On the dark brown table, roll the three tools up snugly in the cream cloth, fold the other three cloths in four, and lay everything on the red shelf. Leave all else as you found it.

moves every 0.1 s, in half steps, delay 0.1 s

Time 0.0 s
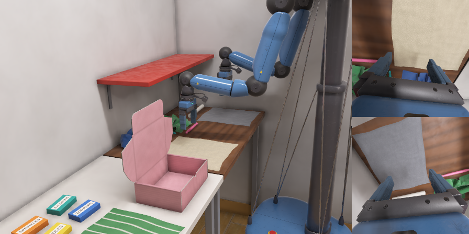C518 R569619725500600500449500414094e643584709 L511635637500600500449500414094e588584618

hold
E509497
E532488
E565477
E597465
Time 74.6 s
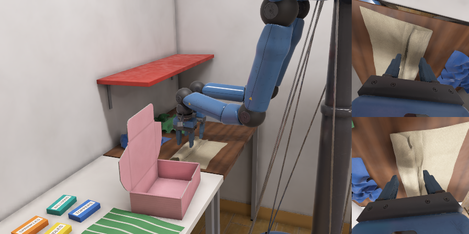C518 R516645626489599494591507459066e602589622 L506644597498599513409493541048e566590536

L500498500
Re500492500 Le500492500
hold
hold
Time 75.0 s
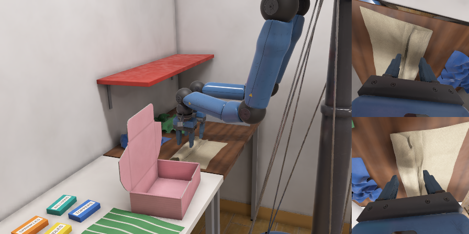C518 R516645626489599494591507459066e602586622 L505644597498599513409493541048e566587536

hold
hold
R498500501499500498500 L499500503499500498503
R497502503498500496504 L495504509498500496512
R494508505497500495500 L490512516497500495500
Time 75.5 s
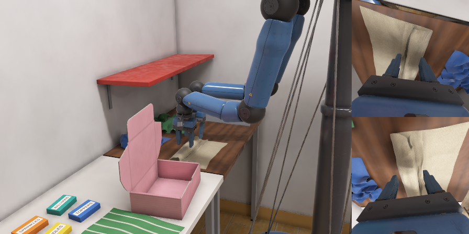C518 R516645626490599494591506459066e602586622 L505644597499599512409494541048e566587536

R490512507496500491507 L488516521496500491524
R490514507494500487500 L488520521495500489500
R493518503494500487500 L491522518494500487500
R496518502496500491500 L495522509496502491500
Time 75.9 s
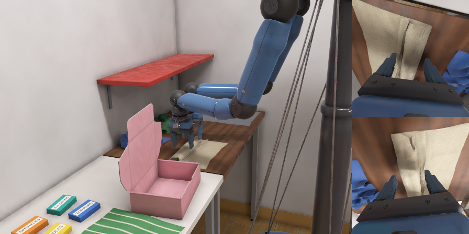C518 R514648627498599490591498459073e596584623 L503648601506599509409502541072e560584542

R500518500497500495500 L499522503497502495500
R502520499498500496500 L502522499498500496500
R502520499498500496500 L502520499
R500520500 L500520500499500498500
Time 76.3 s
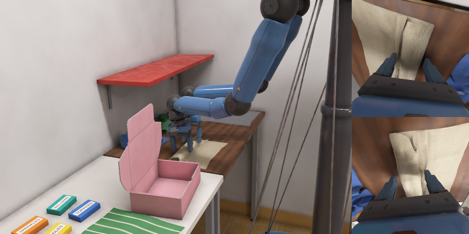C518 R514654627503599488591492459073e590581624 L502654602511599507409507542072e555582546

R500518500 L500518500
R498512501499500498500 L498512501
R500508500 L500506500
L502502499499500498500
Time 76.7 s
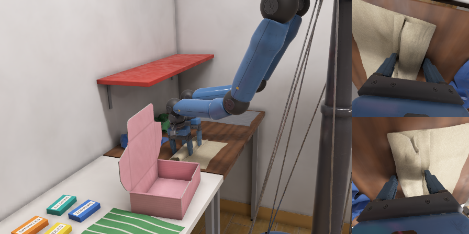C518 R514657627504599487591491459073e589581624 L502657602512599506410508542072e554581547

hold
L500498500
R500500500500500500496 L500498500500500500496
hold
R500498500
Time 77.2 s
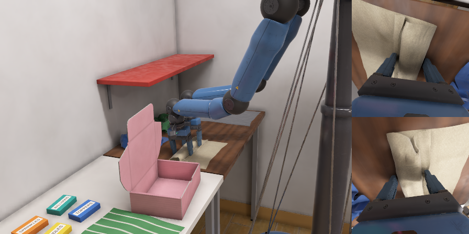C518 R514657627504599487591491459073e589581624 L502657602513599506410509542072e554581547

hold
hold
R500500500500500500497
L500500500500500500496
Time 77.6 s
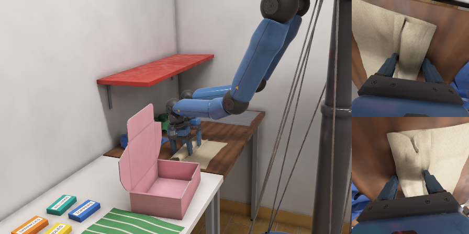C518 R514657627504599487591491459066e589581624 L502657602513599506410509542068e554581547

R500500500500500500496
L500500500500500500496
R502498499500500500496
L500498500501500502496
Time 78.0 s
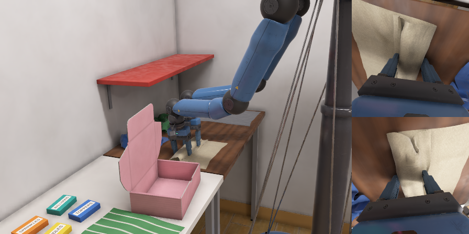C518 R514657627504599487591491459058e589581625 L502657602513599506410509542060e554581547

R500500500500500500497
hold
hold
R500500500500500500496 L500500500499500498496
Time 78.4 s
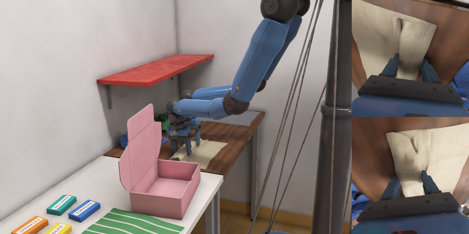C518 R514657627504599487591491459057e589581625 L502657602512599506410508542057e554581547

hold
L502500499500500500496
hold
hold
